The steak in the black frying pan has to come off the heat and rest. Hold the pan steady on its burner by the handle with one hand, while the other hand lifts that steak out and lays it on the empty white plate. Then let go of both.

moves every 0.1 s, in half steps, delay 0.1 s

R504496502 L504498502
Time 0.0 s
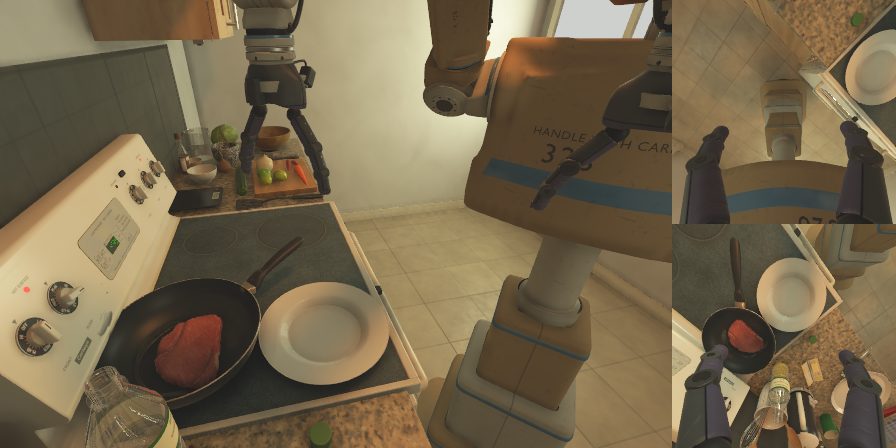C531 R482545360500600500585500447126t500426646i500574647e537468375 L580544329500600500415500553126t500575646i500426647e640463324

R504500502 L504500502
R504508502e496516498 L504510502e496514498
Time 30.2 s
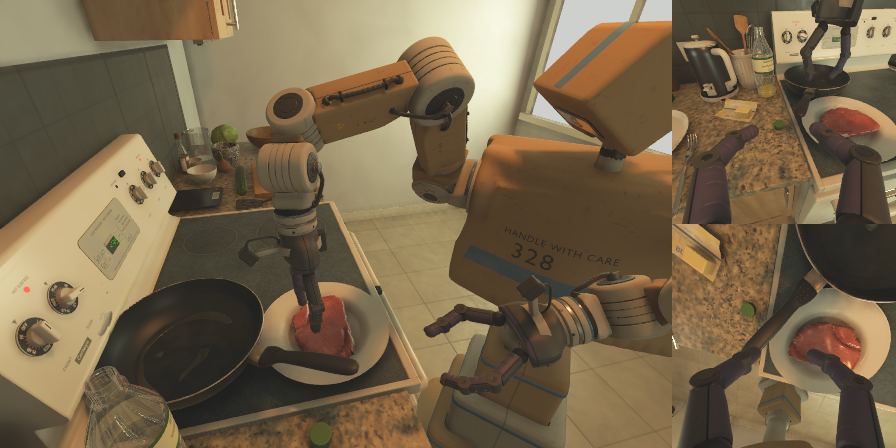C531 R491597341510599491481511598054t500465646i500535646e535516374 L545593319407536491490499599059t500538646i500462646e642542286

R513498470514568484500e456518505 L582470475499478488500
R511498475513560487500e456520505 L570476478501480490500
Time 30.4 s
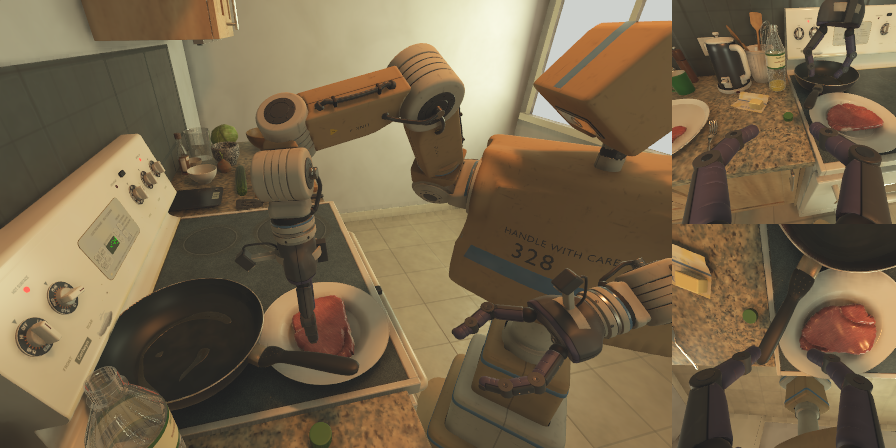C531 R492597339513599493500507600054t500465646i500535646e531518375 L552590318409539486485499599059t500538646i500462646e646534289

R510498479509550487500e460518506 L556478482501484490500
R508500483505536491500 L541484485499488492500
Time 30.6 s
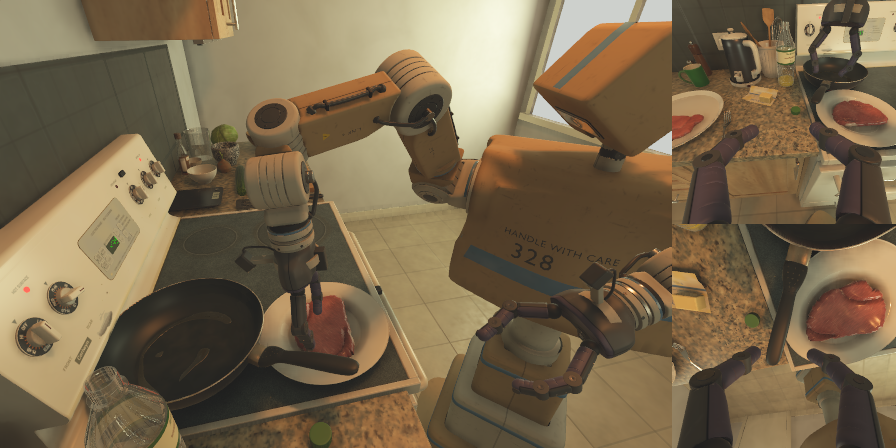C531 R493597336517598494523502597054t500465646i500535646e527520375 L559588315411542481479499598059t500538646i500462646e649527292

R507498489503524494500 L527490491500490496500
R506498495502512498500 L516494496
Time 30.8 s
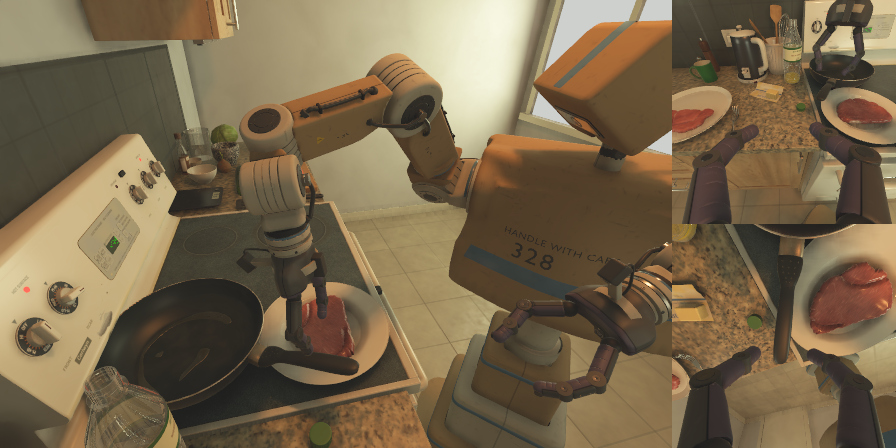C531 R493597335518598494530500595054t500465646i500535646e525520376 L561587314412543478476500597059t500538646i500462646e650524294

hold
R504498502500500500500
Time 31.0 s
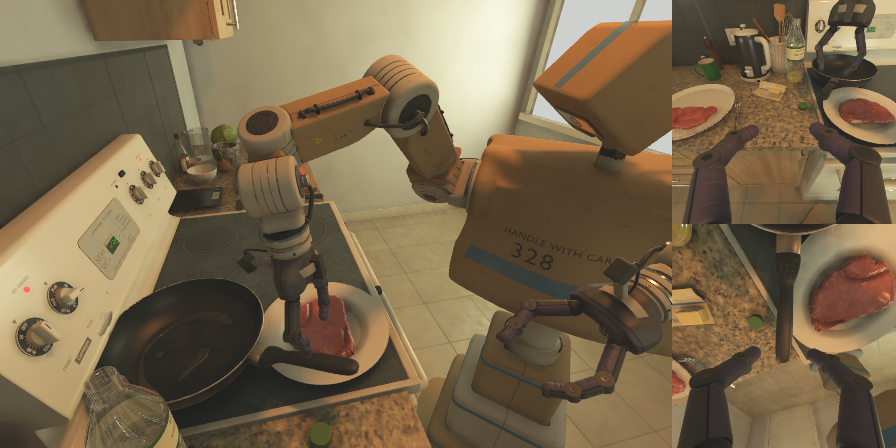C531 R493598335518598494530500595054t500465646i500535646e525520376 L561587314413543478475500597059t500538646i500462646e650524294

L504498502
hold
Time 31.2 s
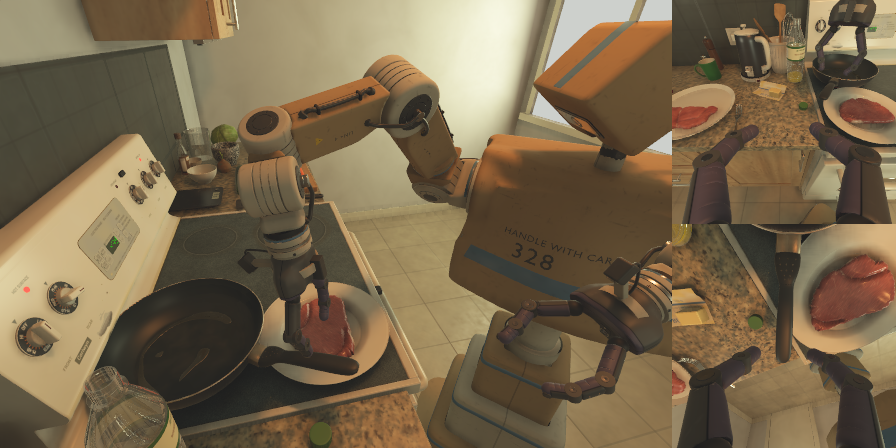C531 R493598335518598494530500595054t500465646i500535646e525520376 L561587314413543478475500597059t500538646i500462646e650523294

R504498502
R506506501
R506516501
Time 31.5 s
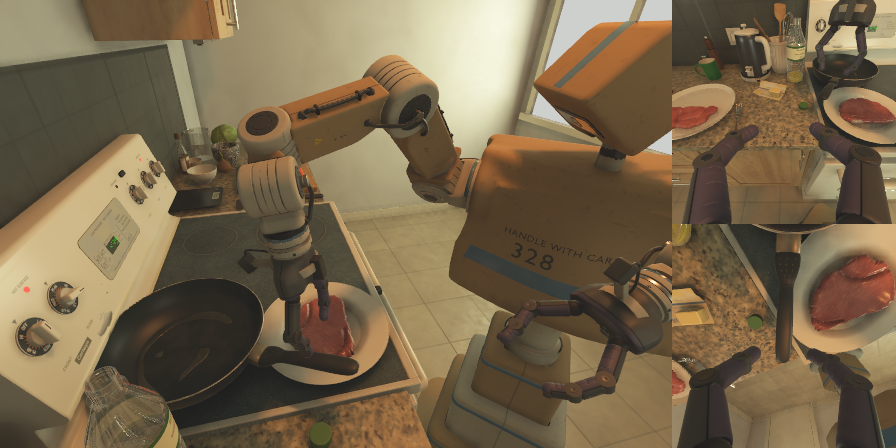C531 R493598335518598494530500595054t500465646i500535646e525520376 L561587314413543478475500597059t500538646i500462646e650523294

R506530499
R508540499
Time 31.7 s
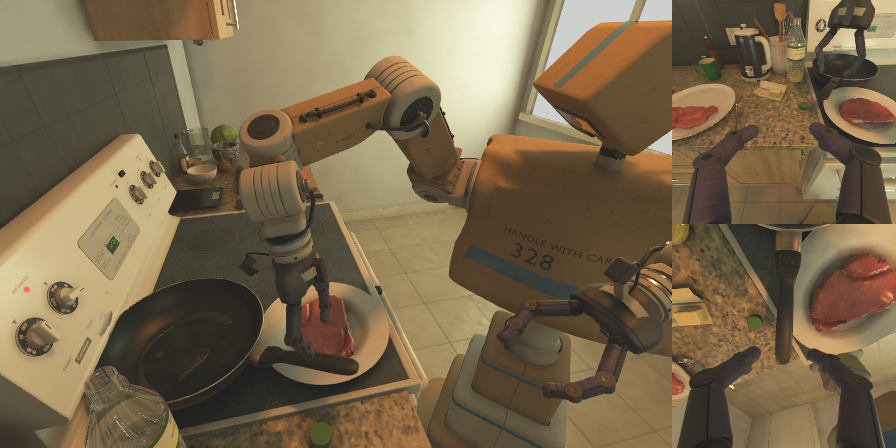C531 R494601334518598494530500595054t500465646i500535646e526522374 L561587314413543478475500597059t500538646i500462646e650523294

R510544499e508528467
R508546499e506534465
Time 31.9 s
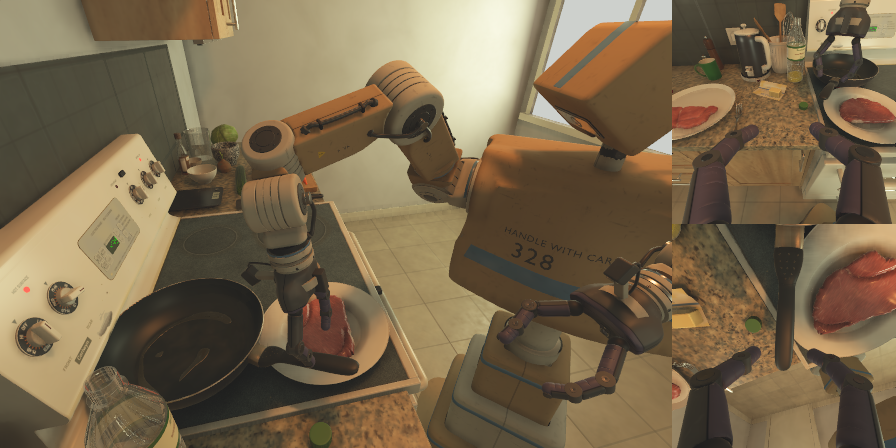C531 R494606334519598494530500595054t500465646i500535646e527524370 L561587314413543478475500597059t500538646i500462646e650523294

R506538499e503528474
R506530501
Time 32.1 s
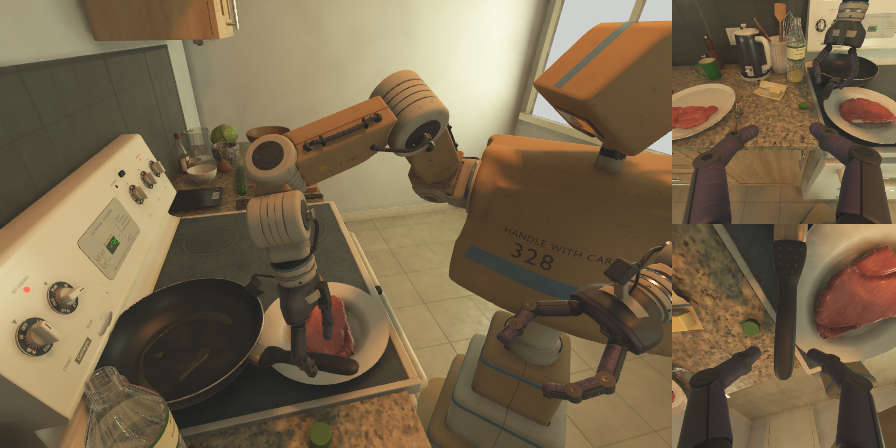C531 R495611334519598494530500595054t500465646i500535646e528527367 L561587314413543478475500597059t500538646i500462646e650523294

R507522507
R508516515
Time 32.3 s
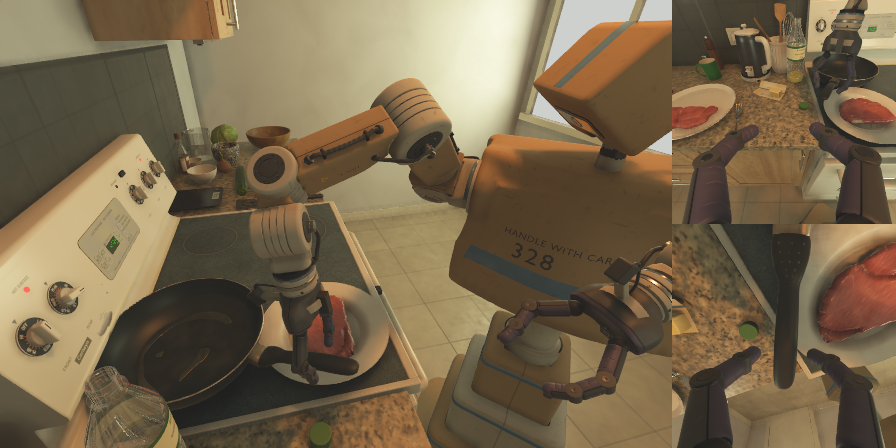C531 R495615334518598494530500595054t500465646i500535646e529528366 L561587314413543478475500597059t500538646i500462646e650523294

R511506525500498500500
R512500535500494500500
